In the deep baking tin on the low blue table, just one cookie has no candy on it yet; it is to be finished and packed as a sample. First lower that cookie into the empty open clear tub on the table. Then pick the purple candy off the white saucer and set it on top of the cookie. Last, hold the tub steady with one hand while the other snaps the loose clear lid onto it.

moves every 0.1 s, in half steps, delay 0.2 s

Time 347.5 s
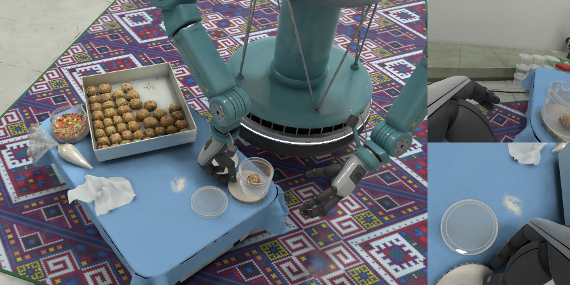C546 R513709420548587486417550523004t515533624i515561625m506544574e482609468 L561705408427566519525500597095t515508624i521398625m504398626e625613446

R498498501
R497494502
R497490502
R494486502i500500499
R492482503
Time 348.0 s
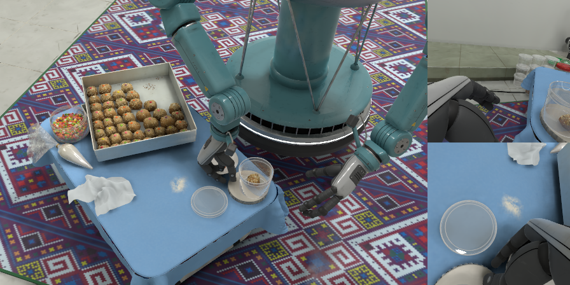C546 R513708420548587486417550523004t515533624i515561626m506544574e480609469 L561705408427566519525500597095t515508624i521398625m504398626e625613446

R494478502
R494480502
R496484501
R496492501
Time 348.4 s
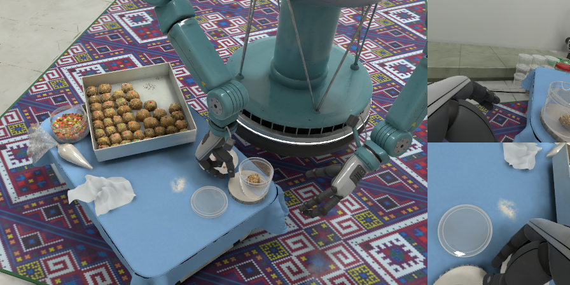C546 R512704421548587486417550523004t515533624i515561625m506544574e476608471 L561705408427566519525500597095t515508624i521398625m504398626e625613446

hold
hold
hold
R498500497500494500500
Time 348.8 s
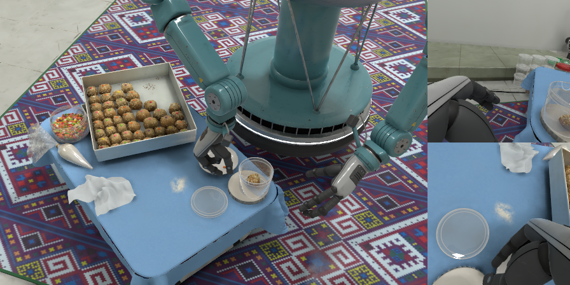C546 R511703421548587486417550523004t515533624i515561625m506544574e475608472 L561705408427566519525500597095t515508624i521398625m504398626e625613446

R492498493500488500500
R487498489500480500500e487490485
R485498486500474500500
R480496483500468500500
